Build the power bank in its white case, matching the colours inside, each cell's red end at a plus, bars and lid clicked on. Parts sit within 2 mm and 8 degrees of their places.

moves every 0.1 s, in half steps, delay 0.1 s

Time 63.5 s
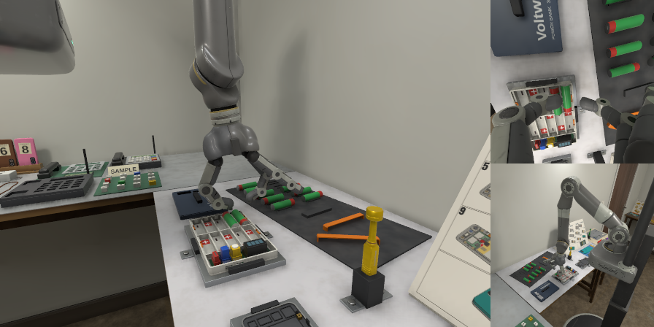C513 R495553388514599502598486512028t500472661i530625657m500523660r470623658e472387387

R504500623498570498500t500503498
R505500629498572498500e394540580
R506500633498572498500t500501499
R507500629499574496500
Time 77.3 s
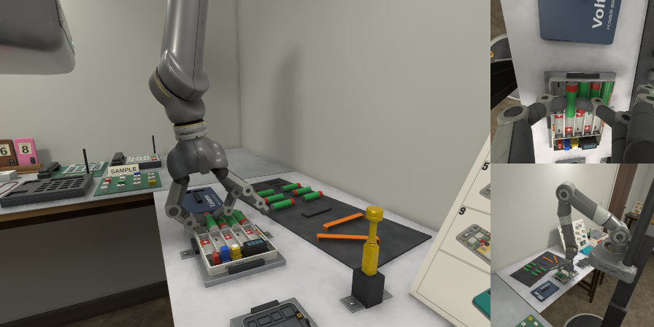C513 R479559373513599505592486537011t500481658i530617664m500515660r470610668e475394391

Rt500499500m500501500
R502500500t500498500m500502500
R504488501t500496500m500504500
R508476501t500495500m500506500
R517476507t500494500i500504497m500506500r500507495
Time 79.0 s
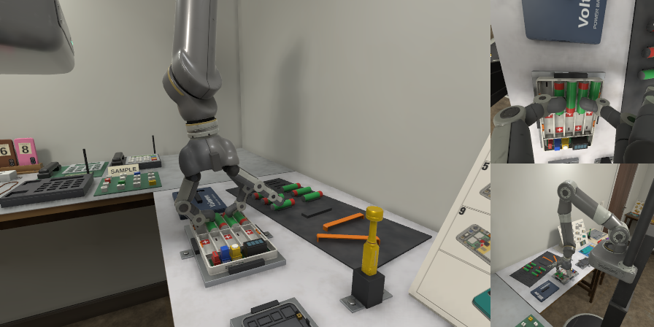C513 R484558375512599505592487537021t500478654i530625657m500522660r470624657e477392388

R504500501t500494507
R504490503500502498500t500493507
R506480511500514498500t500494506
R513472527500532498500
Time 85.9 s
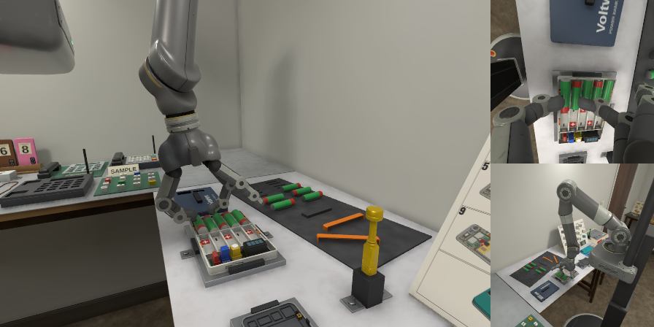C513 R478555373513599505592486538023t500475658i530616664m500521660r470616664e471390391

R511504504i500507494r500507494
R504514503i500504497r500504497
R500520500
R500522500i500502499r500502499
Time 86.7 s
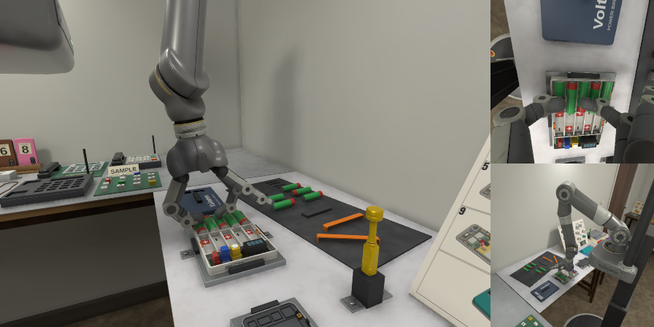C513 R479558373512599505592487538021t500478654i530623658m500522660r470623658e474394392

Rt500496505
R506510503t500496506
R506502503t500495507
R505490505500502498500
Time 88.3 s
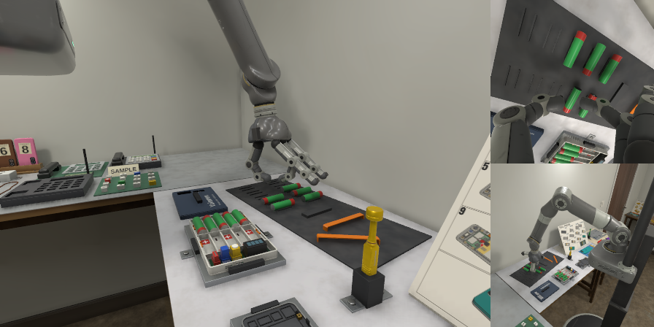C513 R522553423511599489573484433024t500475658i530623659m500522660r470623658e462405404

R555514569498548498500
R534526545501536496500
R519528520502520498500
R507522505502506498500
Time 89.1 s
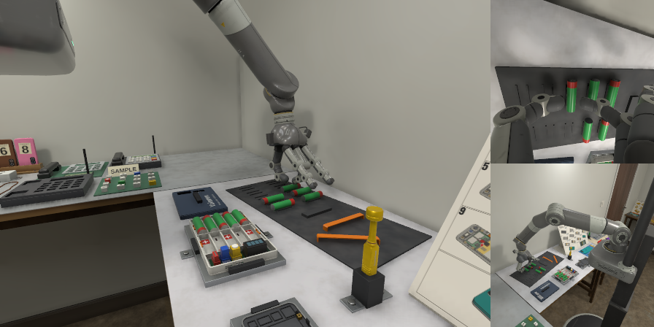C513 R530559434509598485551483416024t500475658i530623659m500522660r470623658e463422409

Rt500503500i500502498m500496500
R500506498t500505500m500495500
R500510498m500495500
R503514496t500504500m500495500
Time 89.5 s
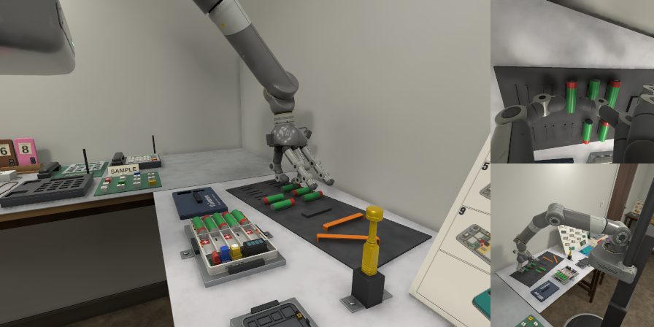C513 R531561434509599485551483416016t500478658i530622659m500518660r470623658e464423409

R502516498t500503500m500495500
Rt500504500m500495500
Rm500495500
Rt500500499m500498499
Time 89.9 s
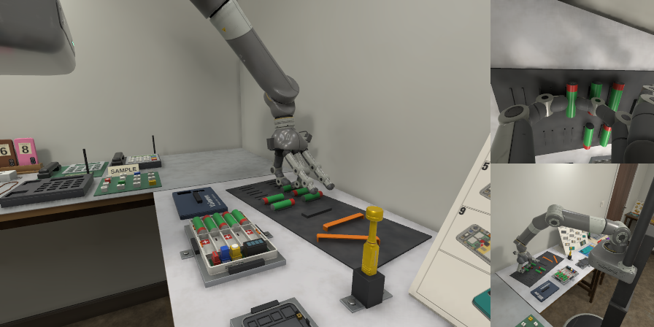C513 R531563434509599485551483416010t500481659i530622659m500515661r470623658e464424409

Rt500501498i500499500m500497497r500499501
R500502500i500498502r500496503
R500500500t500503498i500497502m500496498r500495504
R498492500t500503499i500499501r500496503
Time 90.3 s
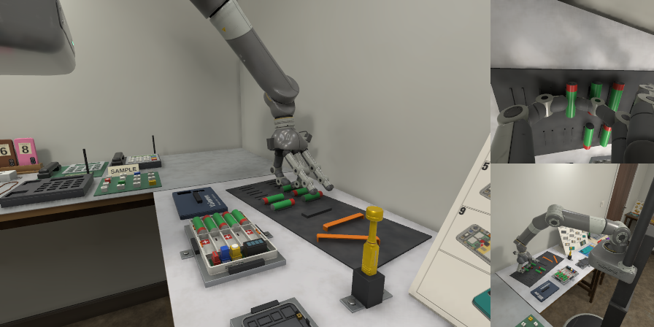C513 R531563434509599485551483416011t500480658i530618663m500514660r470619662e464424409

R498482498r500494504
R499466496500496500500
R496452487500488500500i500501499r500494504
R485460461502470498500
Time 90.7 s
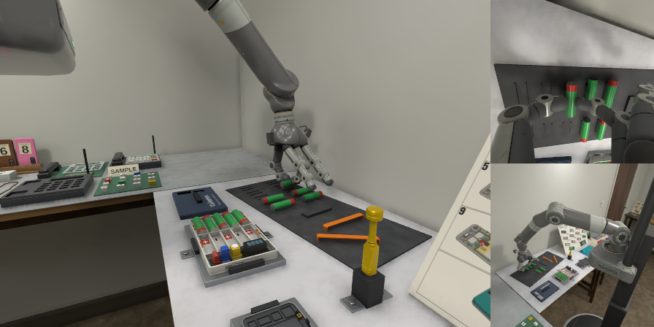C513 R530556432510599486554483418010t500481658i530617664m500514660r470613666e463417408

R472478432504454499500
R460492407504446499500i500498501r500498501
R455498390504444499500
R451500381504442499500i500497502r500499501
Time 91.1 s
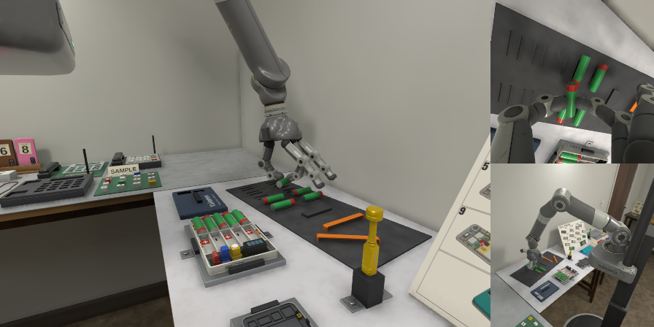C513 R522553413516599495582484445010t500481658i530615665m500514660r470610667e468398398

R451500379504442499500i500496503
R451500379504442501500
R451500381504444503500
R452500384506444503500e573480400
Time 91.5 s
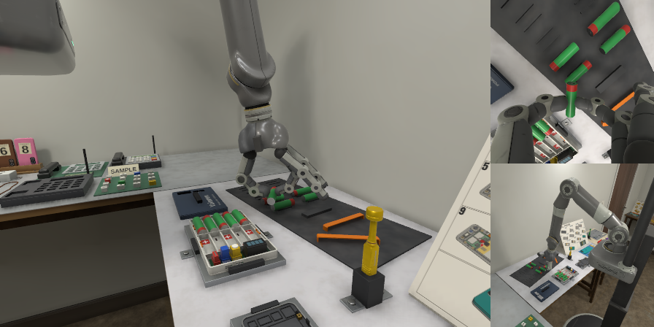C513 R511553387516599505598484487010t500481658i530611668m500514660r470610668e484387377

R454502386506440503500e567492400
R457504401506444503500e560500405
R471508426504452503500e546508425
R482512454501466504500e533514453
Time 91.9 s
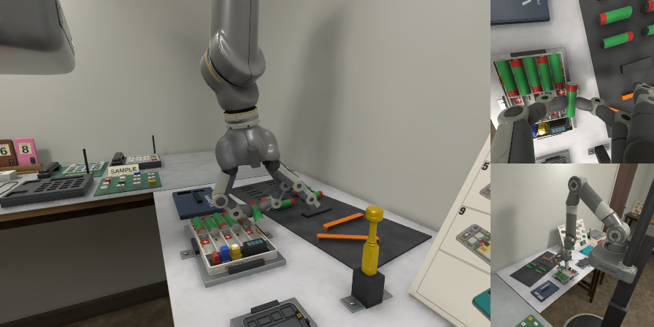C513 R502554366511598516595485528010t500481658i530611668m500514660r470610668e496387358

R491516480501484504500e520518481
R499514496e511516498
R502508498e504508501
Re502502500
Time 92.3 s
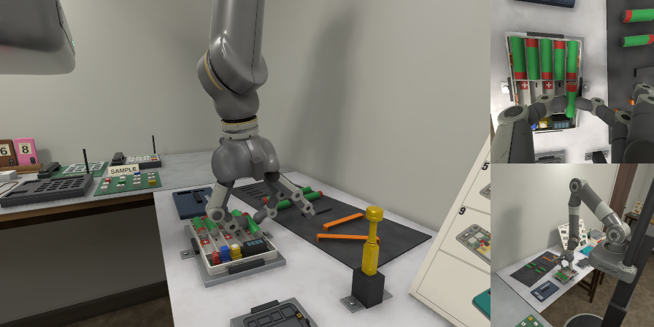C513 R501556363508598517593486535010t500481658i530611668m500514660r470610668e499390356

hold
hold
R500504498
R502508498498498498500
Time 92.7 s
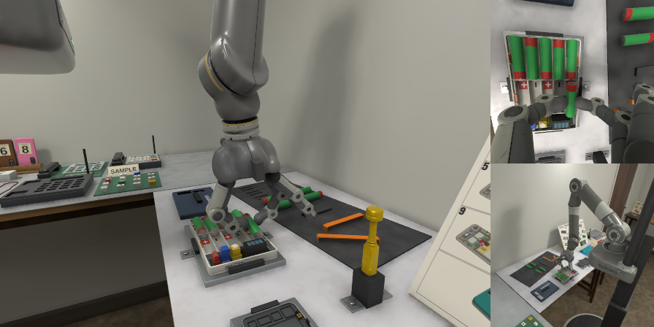C513 R501557363508598517593486535010t500481658i530611668m500514660r470610668e499390356

R502508498494498497500
R500506500489500496500
R500506502485500493500
R500506502485500493500
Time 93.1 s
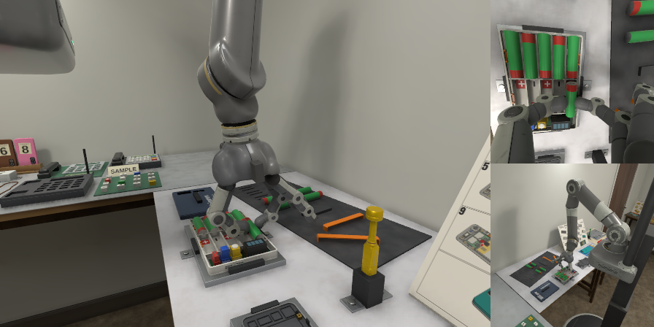C513 R501559363511599510592486537010t500481658i530611668m500514660r470610668e495392366

R500504502491500496500
hold
hold
Rt500502499m500496499
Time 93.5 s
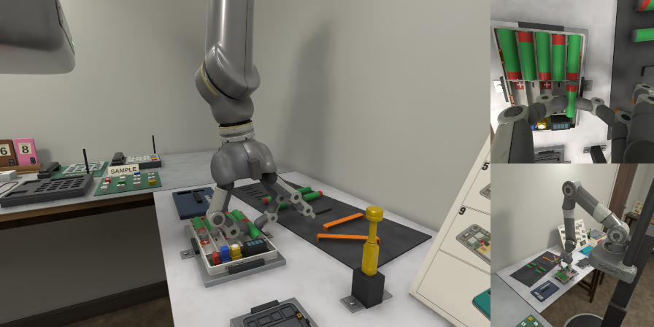C513 R501559363513599506592486537010t500481658i530611668m500514660r470610668e492393372

R502502500t500501500m500499500
Rt500499500m500501500
R502498500t500498500m500503500
R504488501t500496500m500504500
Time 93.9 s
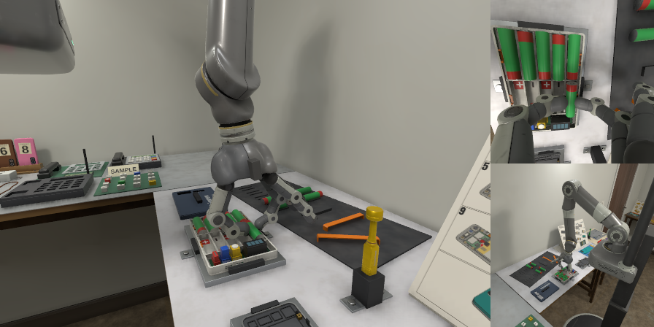C513 R501559363513599506592486537011t500480658i530611668m500515660r470610668e492393372

R508476503t500495500m500505500
R517476507t500494500i500507495m500506500r500507495
R526484511t500497500i500510492r500510492
R523496510t500499500i500511492r500511492
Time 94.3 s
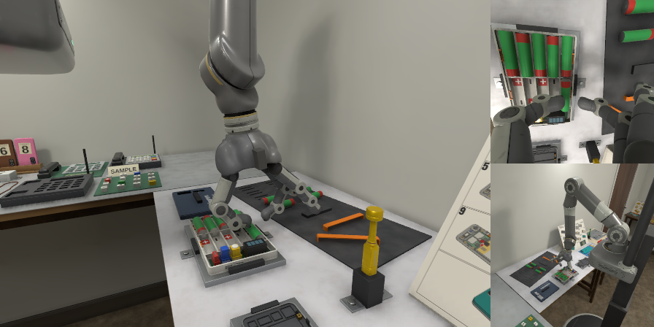C513 R505555364513599506592486537024t500474658i530616664m500521661r470615664e491388368

R513504506i500508494r500508494
R504514503i500505496r500505496
R500520500t500501500
R500522500r500501499
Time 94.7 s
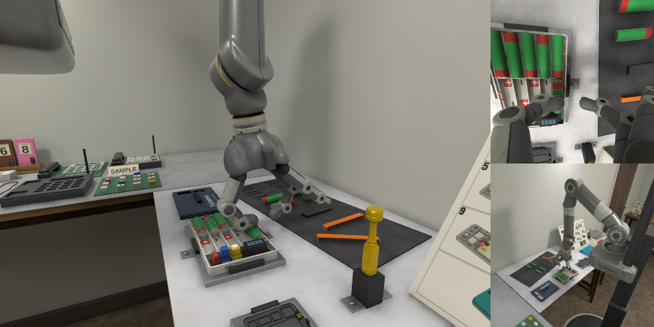C513 R506557365512599505592486537023t500476657i530624658m500522661r470623659e492390369

R500522500r500502498
Rr500503497
Rt500497503
R504512503t500496504
Rt500496505
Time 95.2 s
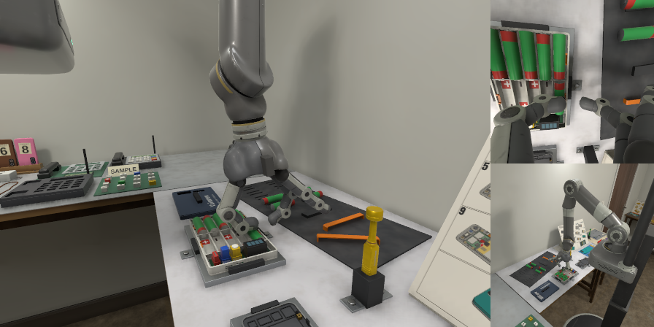C513 R506558365512599505592487537021t500478654i530624658m500522661r470622659e493392369

R504508503t500495506
R504500501
R504492503501502496500t500494506
R506480511500512498500t500495505
R511472526500526498500
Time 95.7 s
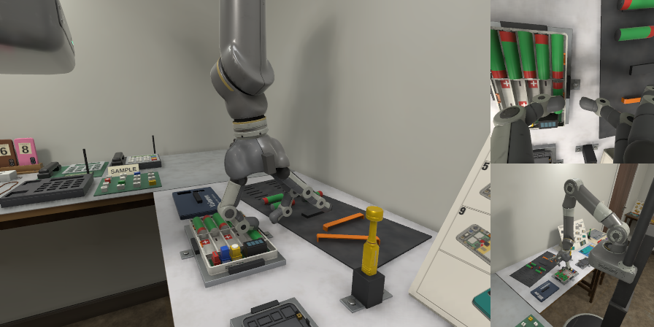C513 R507557366513599505592486536025t500474659i530624658m500522661r470622659e491389369

R526478556500546498500t500501499
R543492587500562498500t500503497
R555500612498572498500
R561500625498574498500
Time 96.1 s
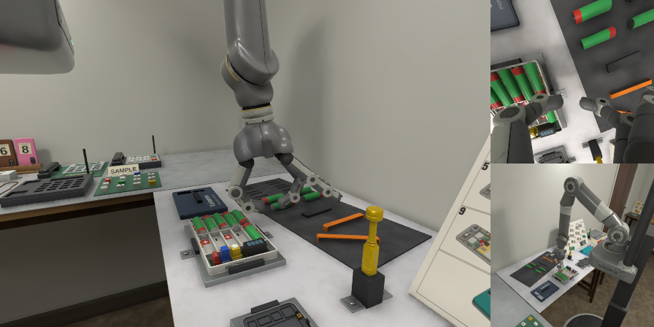C513 R515553380515599500599485497025t500474659i530624658m500522661r470622659e483389379

R561498631500572498500
R560500629500572498500
R559500621499570496500
R553502609499566496500
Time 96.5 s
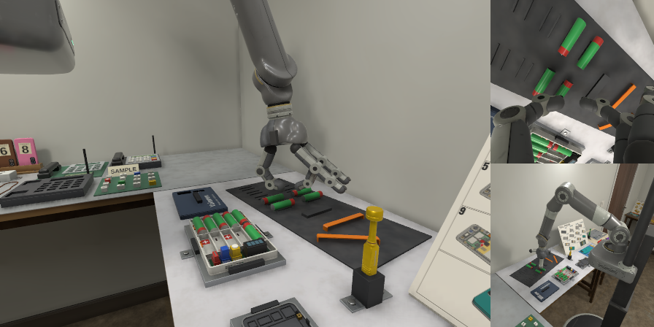C513 R528553408512599491581485443024t500475658i530624657m500522661r470622659e471402399

R538512582498556498500
R525526551500544498500
R514530525500526498500
R505524507
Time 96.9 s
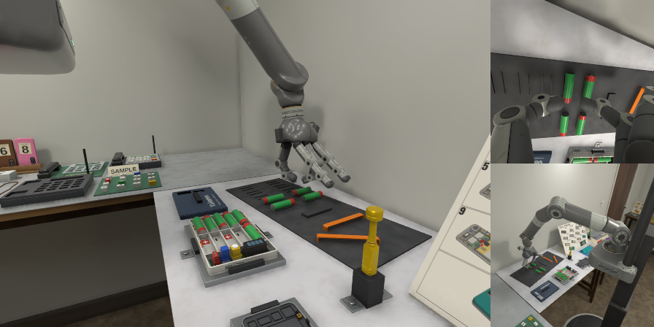C513 R536557424509598485552483416024t500475658i530624657m500522661r470622659e468418406

R502512498
R500504498
R500500498502500500500
R500500500
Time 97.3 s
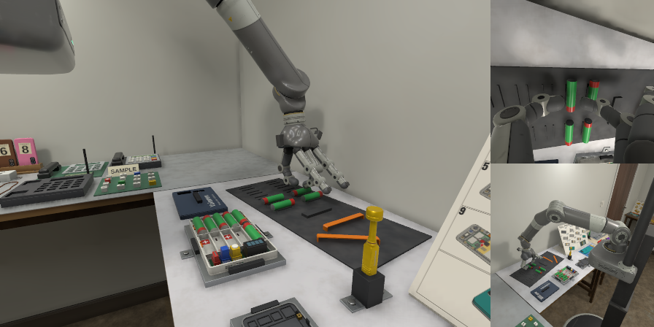C513 R536560425509598485551483416024t500475658i530624657m500522661r470622659e468420406

Rt500503500m500496500r500502498
R500506498t500505500m500494500
R501512496
R500514498t500504499m500494499r500503497
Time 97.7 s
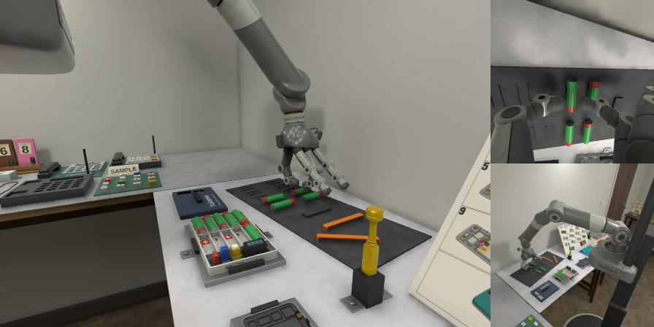C513 R536560424509599486551483416017t500478658i530624657m500518661r470621660e469420406

R500514500t500504499m500494499
R500510500m500494500
Rt500501500m500500501
Rt500500499i500499501m500497498r500503498
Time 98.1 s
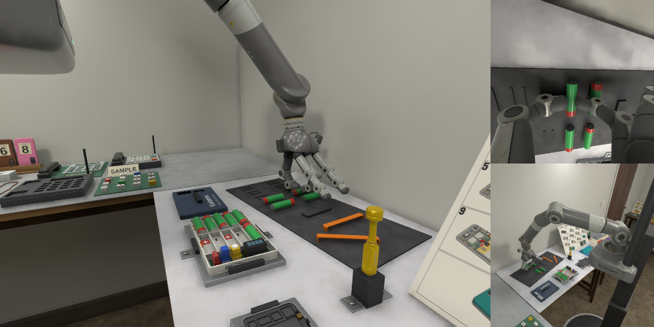C513 R536563424509599486551483416011t500480658i530624657m500514661r470621660e469422406

Ri500496503r500499500
Rt500502499i500495504m500495498r500498502
R500500500i500495504r500494504
R500492500i500493505r500492506
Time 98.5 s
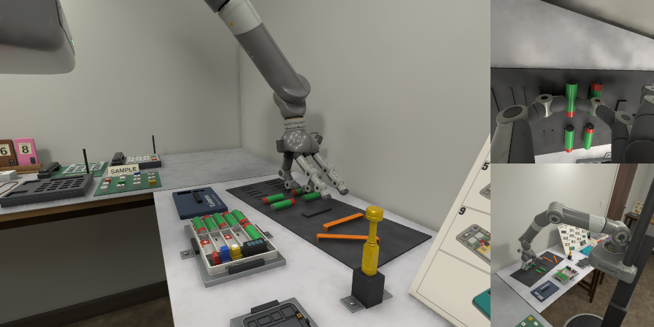C513 R536563424509599486551483416011t500480658i530620661m500514660r470620661e469422406

R500482500i500493505r500494504
R499466496500496500500i500494504r500495503
R494452489500488500500
R477460467498472502500i500497502e500436480
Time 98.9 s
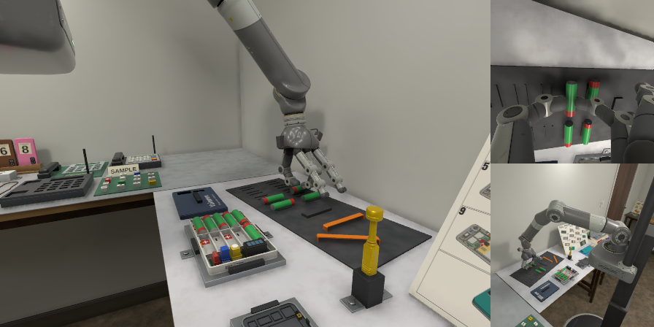C513 R536557424509599486553483417010t500480658i530613666m500513661r470612667e468415405

R462478440497454504500e507430471
R447492413497442506500e511428463
R434498394497438506500e516428454
R427500387495438505500e521436451
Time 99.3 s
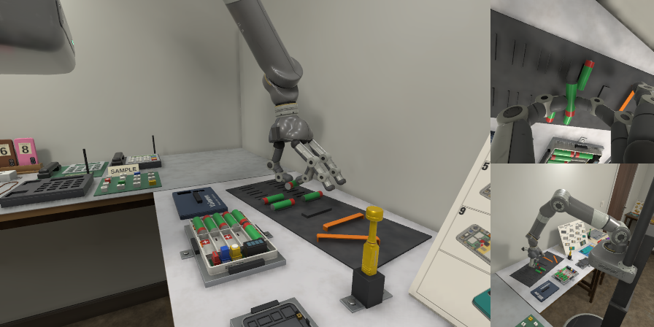C513 R526553409512599488580484443010t500480658i530611668m500513661r470611667e470399397

R425498385493440505500
R427500385493440505500
R427500385495438503500
R431500390493438503500
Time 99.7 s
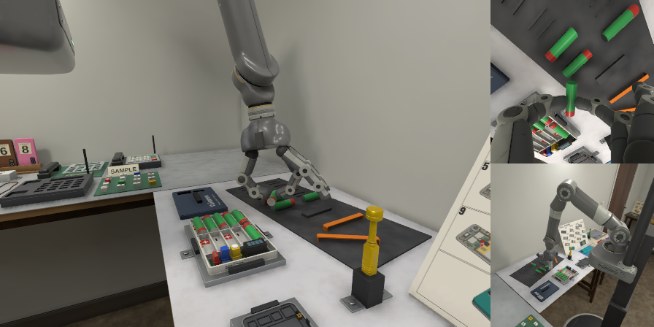C513 R510553383514599491598485488010t500480658i530611668m500513661r470611667e475389387

R433502398493440503500
R449506424493448503500
R467510447496460501500
R485514473498476502500
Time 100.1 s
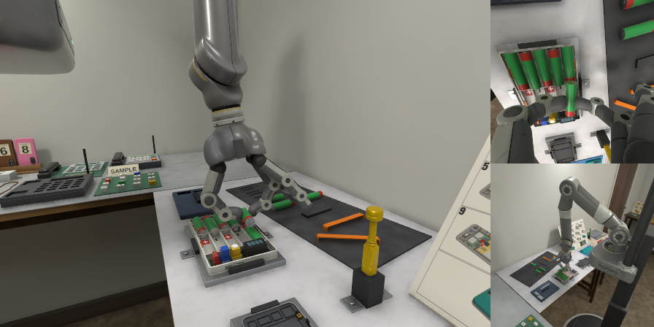C513 R497554364517598494594486531010t500480658i530610668m500513661r470611667e477389386

R494516489498492500500
R500510498498500500500
hold
R500500500500500500500
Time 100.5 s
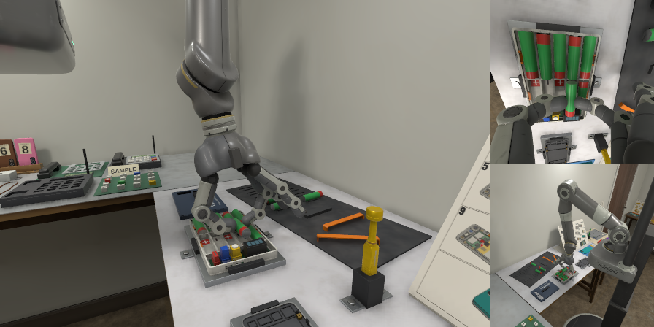C513 R495556361517598494591487538010t500480658i530610668m500513661r470611667e477392387

hold
hold
R502504500
R504508499502500500500
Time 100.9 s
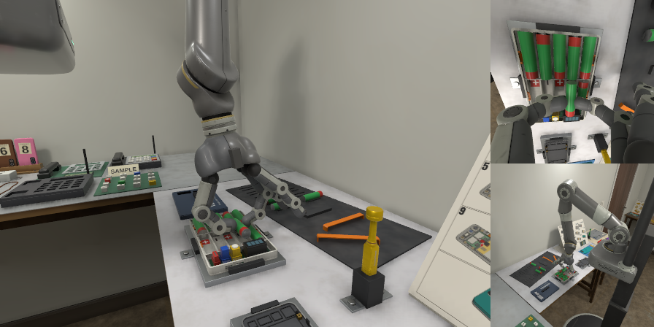C513 R495557361517598494591486538010t500480658i530610668m500513661r470611667e478393388

R504508499506498501500
R502506498509500504500
R500506498515500507500
R500506498515500507500
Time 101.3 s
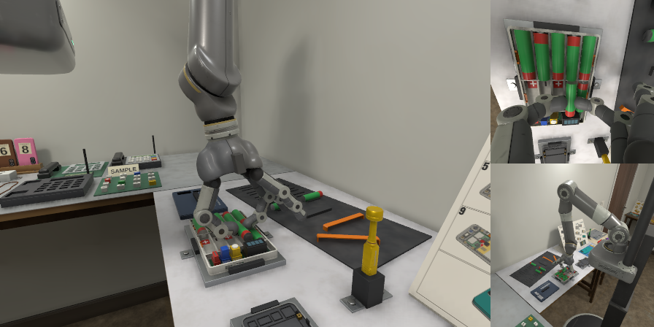C513 R496558361515599499591486538010t500480658i530610668m500513661r470611667e486393380

R500502498509500504500
R500500500
R500500502502500500500
hold
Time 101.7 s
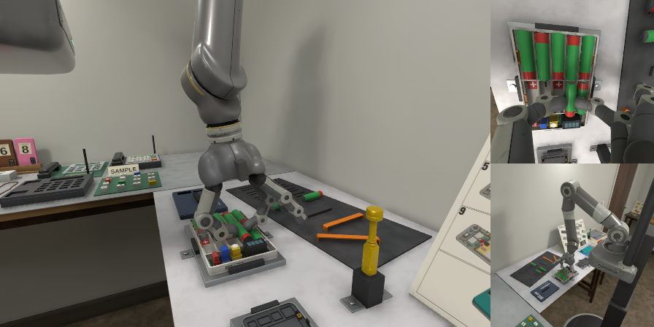C513 R496559361513599505592486537010t500480658i530610668m500513661r470611667e490393375

hold
R500502500t500502499m500497498
R502502500t500501500m500499500
Rt500499500m500501500
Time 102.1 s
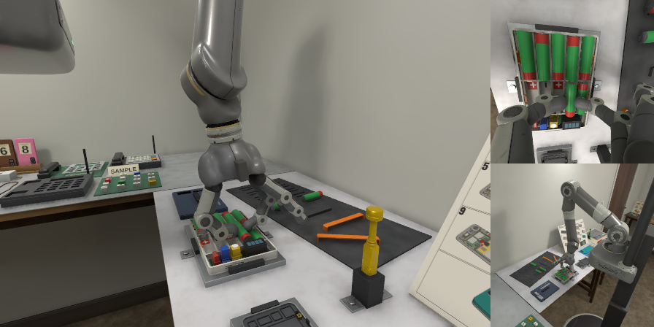C513 R496559361513599506592486537010t500480658i530610668m500513661r470611667e490393375

R502500500t500498500m500502500
R504488501t500496500m500504500
R506476503t500495500m500506500
R517478507t500494500i500507495m500508500r500507496
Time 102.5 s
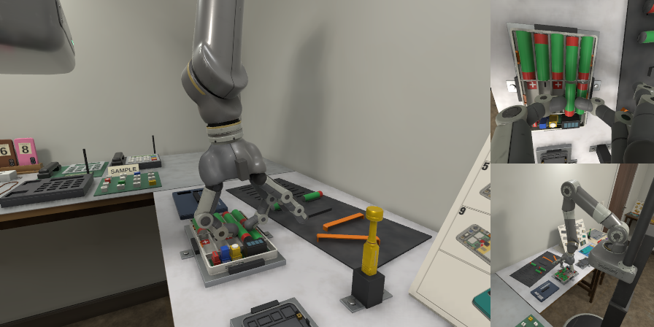C513 R497557362513599506592486537015t500477658i530610668m500516661r470611667e489390374

R527486509t500498500i500510493r500509494
R523496508i500511492r500510492
R511504504t500501500i500508494r500507494
R504512503
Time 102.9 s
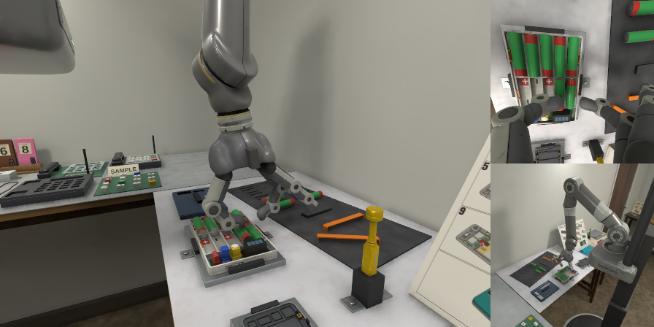C513 R501555363513599506592486537025t500474658i530621660m500523661r470620661e489389371

R500518502i500502498r500503497e503522517
R500522500i500501499
R500522500i500501499
R502518500i500503497
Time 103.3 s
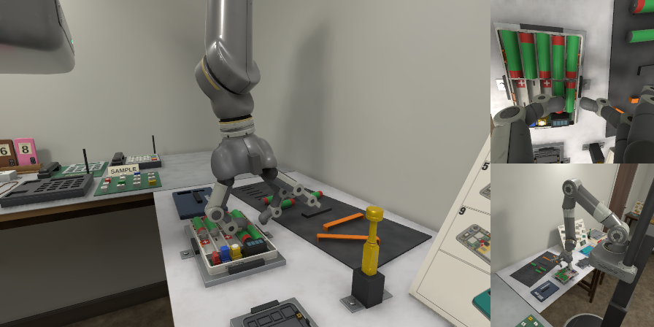C513 R501558363512599505592487537023t500477656i530622659m500523661r470624657e490392373

Rr500501500
Rt500496505
hold
R504508503t500495506
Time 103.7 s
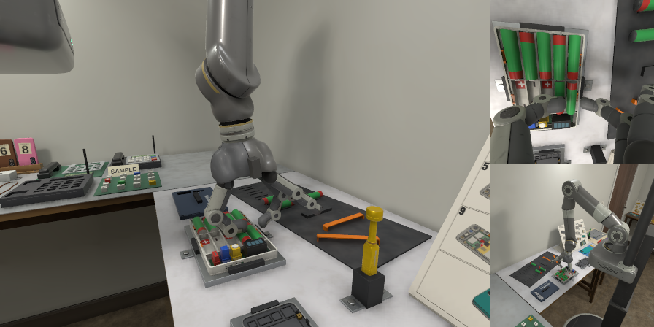C513 R501558363512599505592487537022t500478654i530622659m500523661r470626656e491392373

R504500503t500494507
R506492503500502498500t500494507
R508480510500512498500
R514472523500526498500t500496504
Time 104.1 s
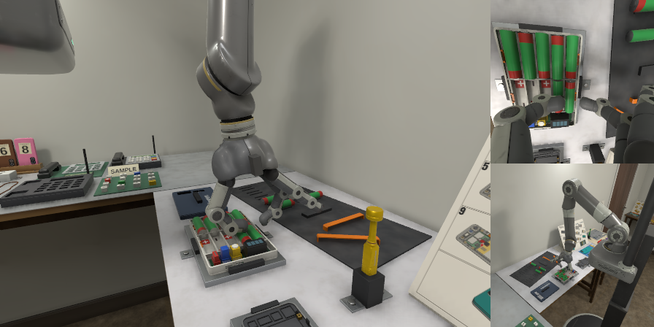C513 R502557363512599505592487537025t500475659i530622659m500523661r470625657e490391373

R536480549500546498500t500501499
R559492578500564498500t500503497
R575498599500572498500t500503496
R584500609498572498500
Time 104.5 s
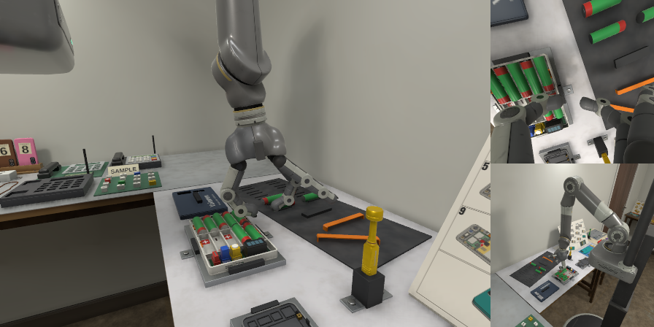C513 R512553377515599500599485496026t500474660i530622659m500523661r470625657e484388377

R585500613498572498500
R585500613500572498500
R581500604498570498500e469566568
R572502595499568496500e477576559
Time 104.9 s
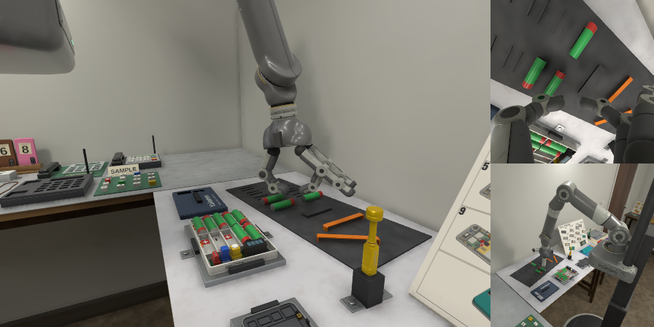C513 R531553401512599491581485443024t500475658i530622659m500523661r470625657e477400393

R554512573499558496500e486574544
R534526547500544498500e497568530
R518528522500524498500
R508524503
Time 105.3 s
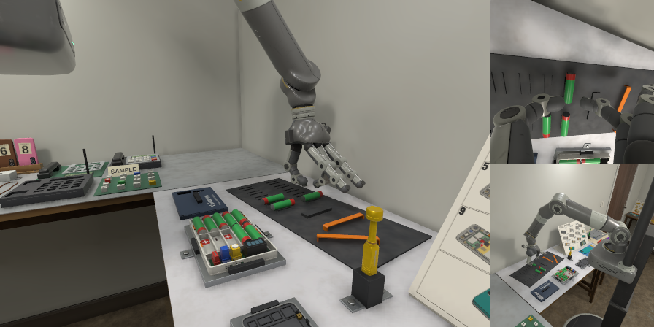C513 R541557415509599485552483416024t500475658i530622659m500523661r470625657e475415401

R500514498
hold
hold
hold
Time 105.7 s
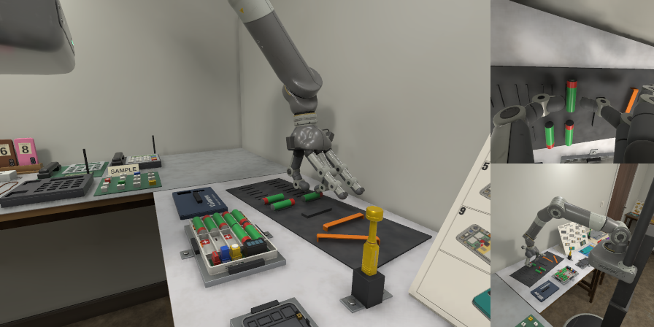C513 R542560415509598485551483416024t500475658i530622659m500523661r470625657e476417401

R500506498t500504500i500503497m500494499
R502512498
R502516498t500504500
R500514500t500504500i500503497m500495500
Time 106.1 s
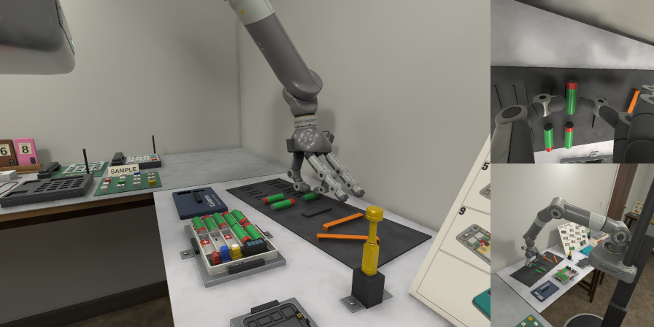C513 R542562415509598485551483416016t500478658i530622660m500518660r470625657e476418401

R500508500m500495501
Rt500504500
Rt500504500m500499500
Rt500500499i500503497m500498498
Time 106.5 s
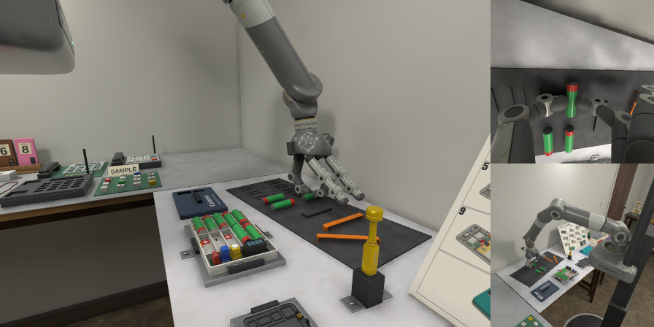C513 R542563415509598485551483416010t500481659i530621660m500515661r470625657e477419401

Rt500500498i500500499m500496497r500496503
Rt500501498i500499501m500495498r500495505
R500492500i500499501r500495505
R498480500i500499500r500493506
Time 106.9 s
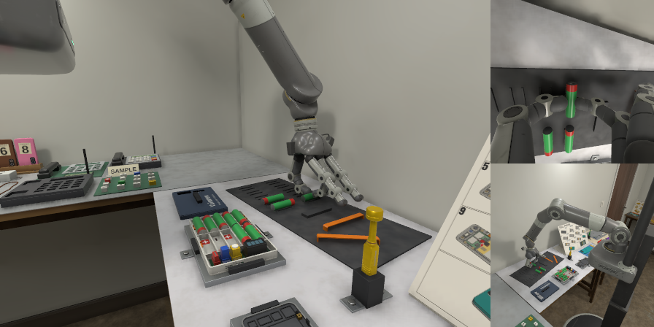C513 R542562415509598485551483416010t500480658i530618663m500514660r470621661e477419401

R497464495500496500500r500495504
R490452488502488500500r500498502
R472462466502470498500i500495504
R450480442503452496500
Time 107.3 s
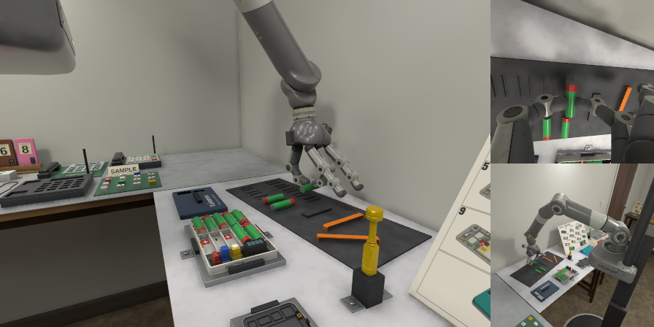C513 R539554411512599488561483423010t500480658i530616664m500514660r470616665e475407398

R429492422504444499500
R417496410504442499500
R412500401504440499500i500500499
R411502398506438501500
